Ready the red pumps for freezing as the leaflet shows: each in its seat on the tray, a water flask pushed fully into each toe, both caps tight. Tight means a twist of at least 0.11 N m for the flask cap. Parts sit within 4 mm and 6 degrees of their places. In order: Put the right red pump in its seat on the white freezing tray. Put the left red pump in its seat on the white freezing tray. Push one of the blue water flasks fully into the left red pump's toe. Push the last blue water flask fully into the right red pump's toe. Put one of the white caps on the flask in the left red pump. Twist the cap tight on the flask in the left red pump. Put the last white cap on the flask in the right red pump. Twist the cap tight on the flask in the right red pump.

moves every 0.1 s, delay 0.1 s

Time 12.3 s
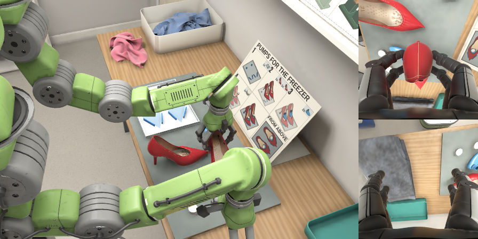C546 R530696346500600500474500597126t518426647i518574647m482574647r482426647e457658337 L528718436499600500591501542046t519530646i518469646m482468646r482532646e452668432

L473489532500501499500
L466493543
L461497551499501500500
L461499553499501500500
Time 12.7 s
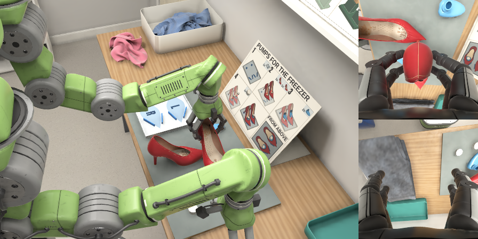C546 R530696345500600500475500597126t518426647i518574647m482574647r482426647e457658337 L517714449501600500591499541046t519530646i518469646m482468646r482532646e442670437

L461501553499502501500
L461502552
L460502551500501500500
L460503551500501500500
